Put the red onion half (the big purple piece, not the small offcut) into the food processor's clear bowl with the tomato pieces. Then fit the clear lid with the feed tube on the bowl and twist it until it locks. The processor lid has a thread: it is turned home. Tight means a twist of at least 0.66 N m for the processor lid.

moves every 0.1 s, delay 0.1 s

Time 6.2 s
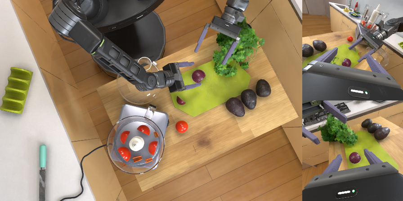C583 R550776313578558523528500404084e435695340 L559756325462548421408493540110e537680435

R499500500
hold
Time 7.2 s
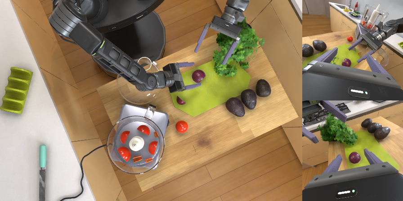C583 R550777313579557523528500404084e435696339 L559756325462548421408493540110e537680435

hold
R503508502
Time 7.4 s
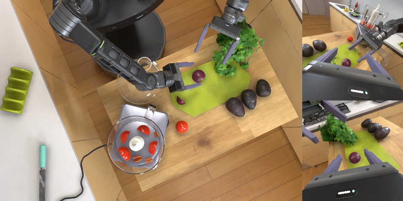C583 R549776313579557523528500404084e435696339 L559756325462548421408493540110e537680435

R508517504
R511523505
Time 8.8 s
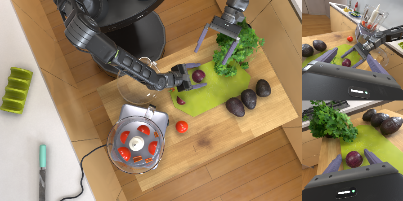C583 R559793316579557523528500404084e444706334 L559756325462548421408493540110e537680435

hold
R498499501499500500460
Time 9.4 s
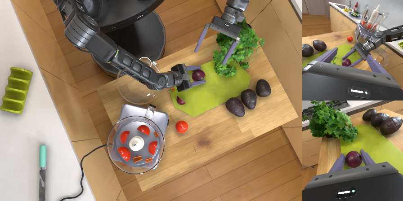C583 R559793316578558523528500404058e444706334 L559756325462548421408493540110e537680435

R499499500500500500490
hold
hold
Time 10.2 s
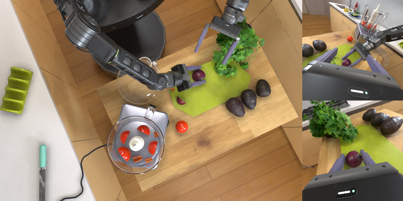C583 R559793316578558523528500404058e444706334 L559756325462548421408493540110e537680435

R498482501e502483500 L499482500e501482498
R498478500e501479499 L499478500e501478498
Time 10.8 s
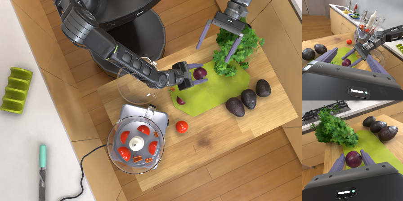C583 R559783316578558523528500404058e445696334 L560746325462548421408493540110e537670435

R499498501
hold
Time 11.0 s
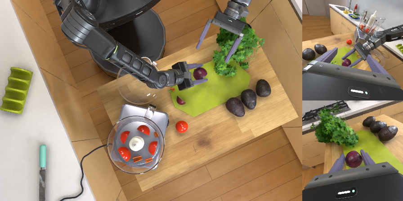C583 R559783316578558523528500404058e445696334 L559746325462548421408493540110e537670434

hold
R497488497500502499500
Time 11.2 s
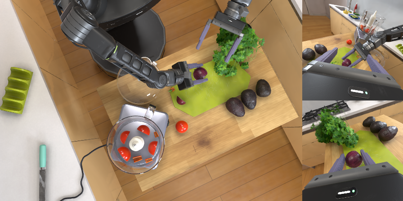C583 R559783316578558523528500404058e445696334 L559746325462548421408493540110e537670435

R496475492499506499500
R493466487498511500500
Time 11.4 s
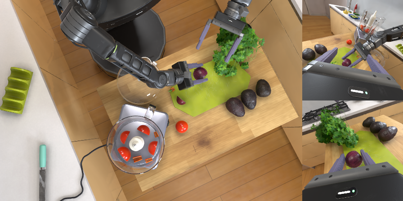C583 R559781316579557522527500404058e444695335 L559746325462548421408493540110e537670435

R491462482498514500500
R490462479498516500500
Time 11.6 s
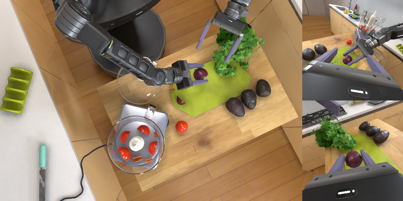C583 R558774313580557515519498402058e441690338 L559746325462548421408493540110e537670435

R489463477497517500500
R487464477497518500500
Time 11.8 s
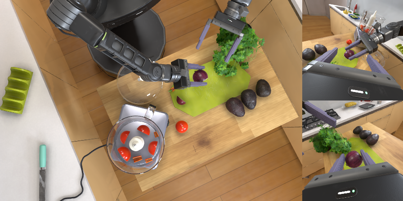C583 R556766308582558504507497400058e437684342 L559746325462548421408493540110e537670435

R486464477498518500500
R484465477498518500500
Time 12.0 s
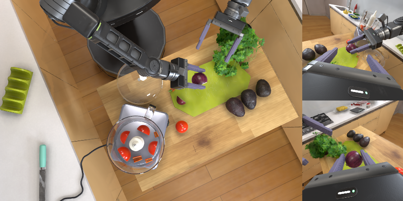C583 R553758303582557492494495400058e434679347 L559746325462548421408493540110e537670434

R482465477498518501500
R480465477499518501500
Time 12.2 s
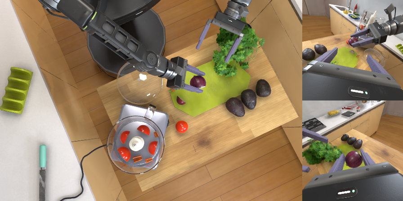C583 R550751297580557480480494402058e432675353 L559746325462548421408493540110e537670434

R478463476499518500500
R474463474500518500500
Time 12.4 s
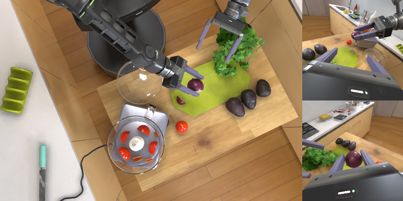C583 R546743292576557470467493406058e432671360 L559746325462548421408493540110e537670434

R471464474501518501500
R467465475501518501500
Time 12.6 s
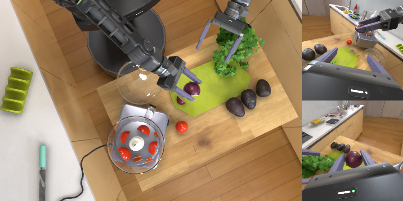C583 R541735287572557460455494411058e432668368 L559746325462548421408493540110e537670434

R464466475501517501500
R460469476502516501500
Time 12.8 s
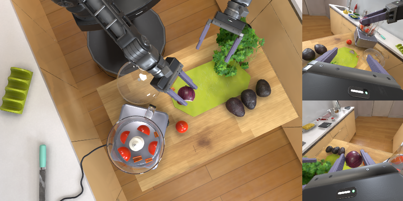C583 R534728281565558451444495418058e434667375 L559746325462548421408493540110e537670434

R458474476503516502500
R455477476504515503500
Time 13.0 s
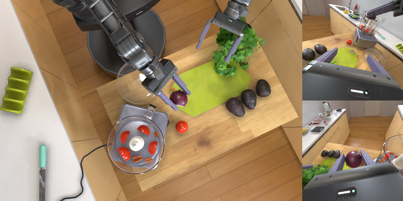C583 R525721276559559445434496425058e435666380 L559746325462548421408493540110e537670434

R453481477505513503500
R452485478507513504500
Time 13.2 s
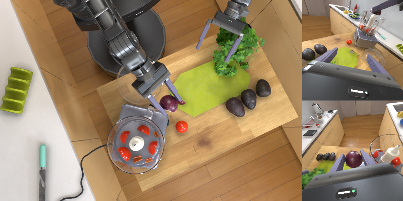C583 R516716271552562441426497433058e436666383 L559746325462548421408493540110e537670434

R451489478508513505500e514506495
R451494477509512506500e518508488
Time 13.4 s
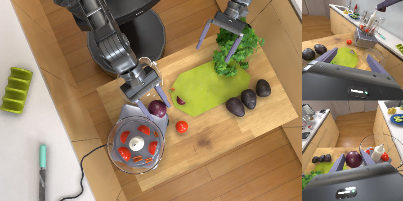C583 R506712266545566439420499440058e437667383 L559746325462548421408493540110e537670434

R454498476510511506500e516509478
R462503477511509506500e514511470
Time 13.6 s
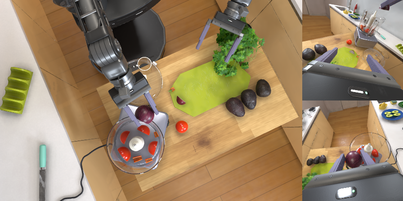C583 R495711261537571440415499447058e441668380 L559746325462548421408493540110e537670434

R472508479510506505500e513514466
R485511483509504504500e511515468
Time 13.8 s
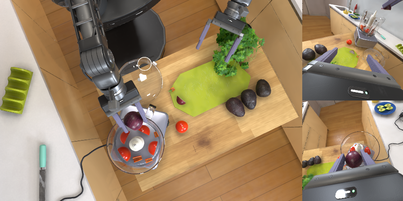C583 R487712255529578444411500453058e443670374 L559746325462548421408493540110e537670434

R495511489507502503500
R498506495504501502500
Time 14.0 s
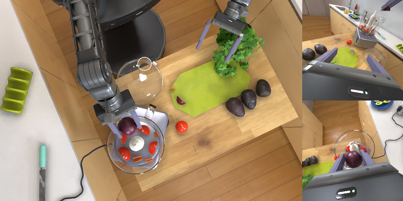C583 R483714251525583449410500456058e446674366 L559746325462548421408493540110e537670435

hold
R499499501
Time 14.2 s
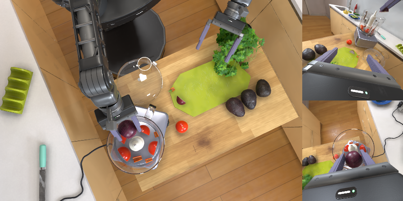C583 R483716250523585452410500457058e447676363 L559746325462548421408493540110e537670435

R499499501
hold
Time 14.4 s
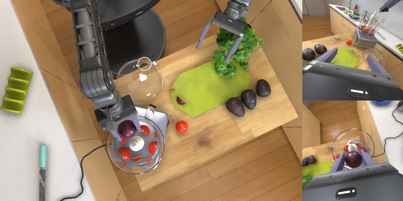C583 R483716250523585452410500457058e447676363 L559746325462548421408493540110e537670435

hold
hold
R498509501502500501500
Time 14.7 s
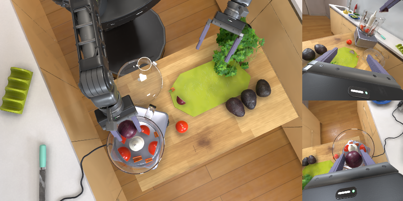C583 R483716250523585452410500457058e447676362 L559746325462548421408493540110e537670435

R498520502504500502500
R498527502506500503500
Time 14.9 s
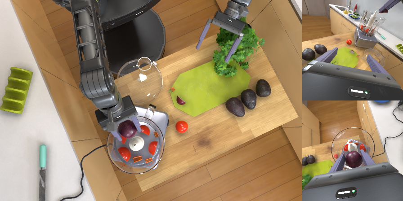C583 R483719250522586454410500457058e448676362 L559746325462548421408493540110e537670435

R498529502507500503500
R499530501508500503500
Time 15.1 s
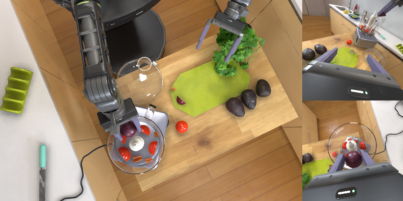C583 R483725250520589458410500457058e449678360 L559746325462548421408493540110e537670435

R499530501508500504500
R498530501507500504500
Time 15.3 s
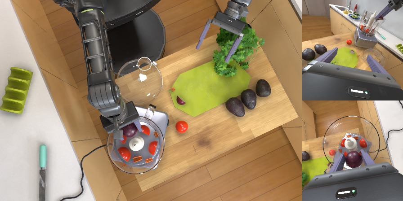C583 R483732250517592464410500457058e450680357 L559746325462548421408493540110e537670435

R499528501506500503500
R499524501506500502500
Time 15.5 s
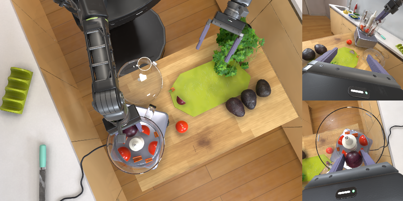C583 R483739250514594469410500457058e452683354 L559746325462548421408493540110e537670435

R499521501505500502500
R498517500504500502500
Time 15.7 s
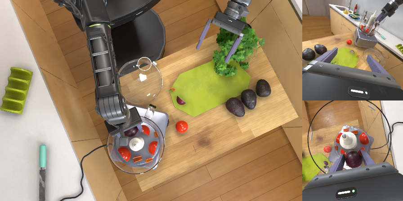C583 R483744250513595473410500457058e453686351 L559746325462548421408493540110e537670435

R499512501503500501500
R499506501
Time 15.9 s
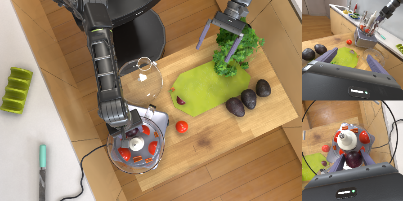C583 R483748250511596476410500457058e454688349 L559746325462548421408493540110e537670435

hold
hold
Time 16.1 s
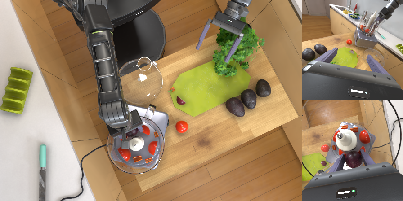C583 R483749250511596476410500457058e454689348 L559746325462548421408493540110e537670435

hold
R499499501500500500512 L499499501500500500470
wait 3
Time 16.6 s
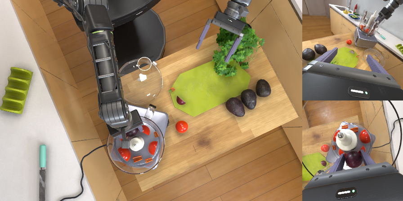C583 R483749250511597476410500457058e454689348 L559746325462548421408493540110e537670435

hold
hold
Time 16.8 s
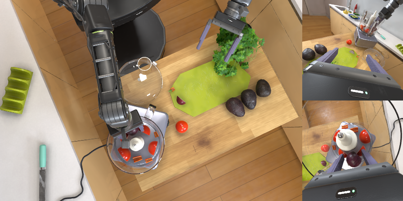C583 R483749250511597476410500457070e454689348 L559746325462548421408493540101e537670435

hold
hold
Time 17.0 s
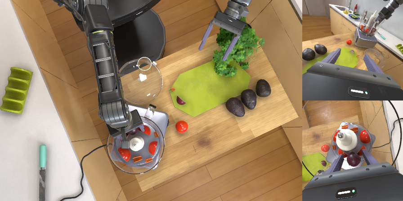C583 R483749250511597476410500457070e454689348 L559746325462548421408493540083e537670435

R498498501 L497499500
R498489501498500499500 L488498500499501499500
